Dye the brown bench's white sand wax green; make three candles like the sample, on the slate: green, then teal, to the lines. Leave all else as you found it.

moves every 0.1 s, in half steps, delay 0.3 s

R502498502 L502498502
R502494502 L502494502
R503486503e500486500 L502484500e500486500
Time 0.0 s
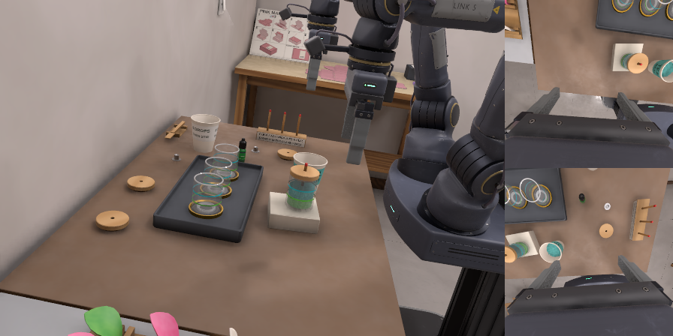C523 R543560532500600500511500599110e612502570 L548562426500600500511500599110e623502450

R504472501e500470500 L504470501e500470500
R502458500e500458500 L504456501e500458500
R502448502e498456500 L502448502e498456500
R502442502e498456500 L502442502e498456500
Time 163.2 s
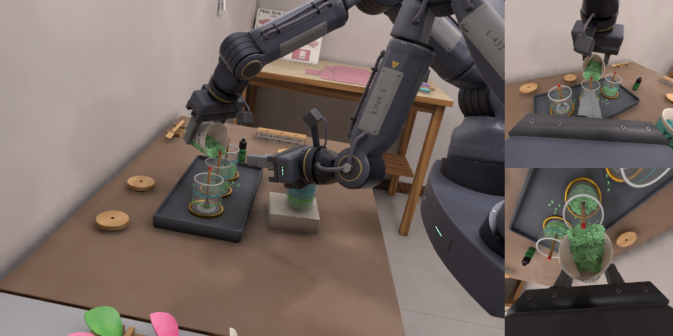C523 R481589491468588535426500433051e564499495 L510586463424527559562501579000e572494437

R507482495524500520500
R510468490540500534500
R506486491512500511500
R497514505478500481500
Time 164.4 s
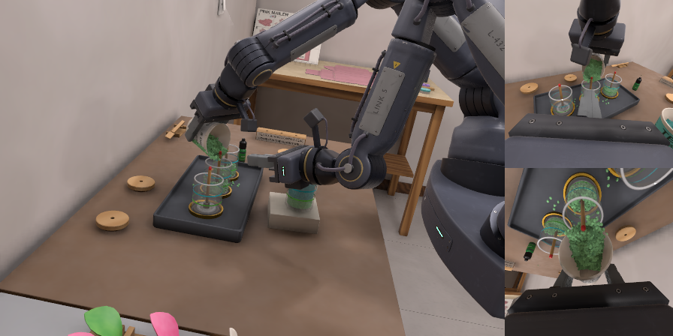C523 R481588491465585540425500434051e565497491 L510586462424527559562501579000e572494437

R493516513474500478500
R497506505490498491500
hold
R505494495502500502500
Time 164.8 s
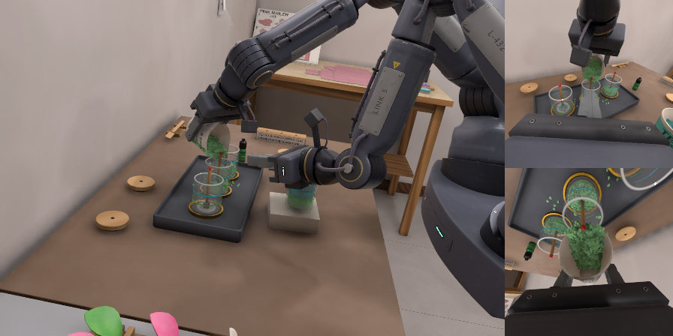C523 R482587490464584541425500434051e565497491 L510586462424527559562501579000e572494437

hold
hold
hold
hold
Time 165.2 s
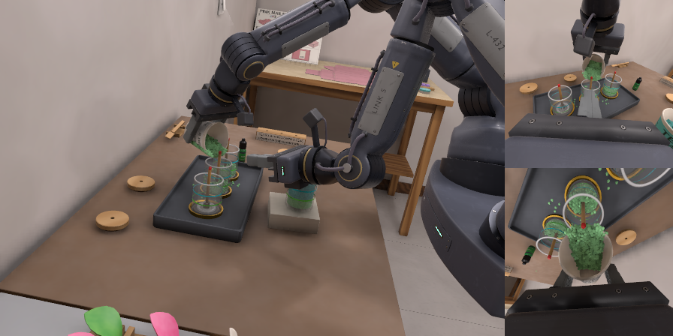C523 R481588491466586537426499433051e565498493 L510586462424527559562501579000e572494437

hold
hold
R508482494526500522500
R513470489541500536500
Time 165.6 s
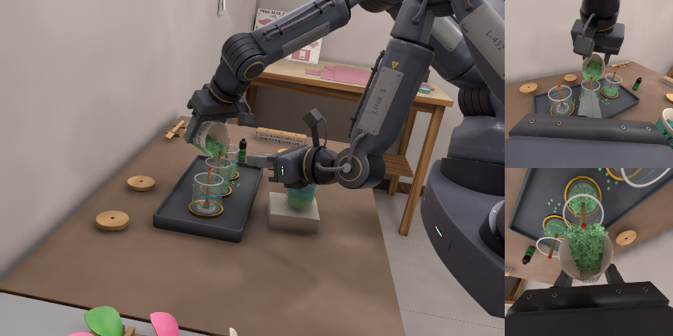C523 R481588491466586537426499433051e565498493 L510586463424527559562501579000e572494437

R506486491515500514500
R497512505482502481500
R496506509490500491500
R505486497515498516500
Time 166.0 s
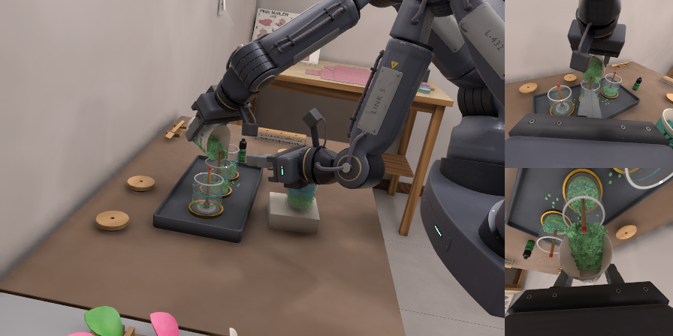C523 R483585489454573550426500433051e568495483 L510586462424527559562501579000e572494437

R506492493503500503500
R498514502476500478500
R495518513474500478500
R499506506491500494500
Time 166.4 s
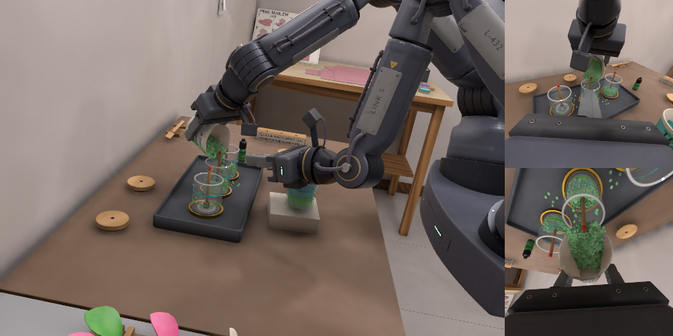C523 R482585490455575549426500433051e567495484 L510586463424527559562501579000e572494438

hold
R503494495
hold
hold
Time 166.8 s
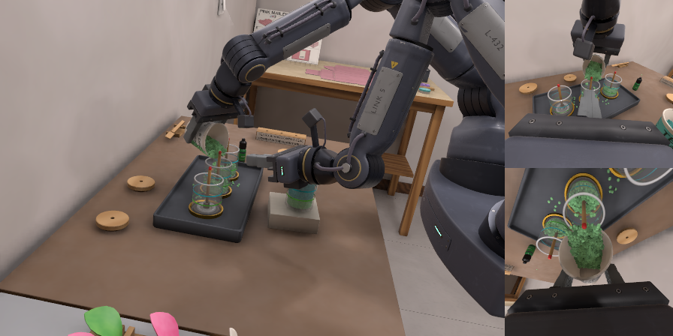C523 R481588492465585539425500434051e565497491 L509586463424527559562501579000e572494437

hold
hold
hold
hold
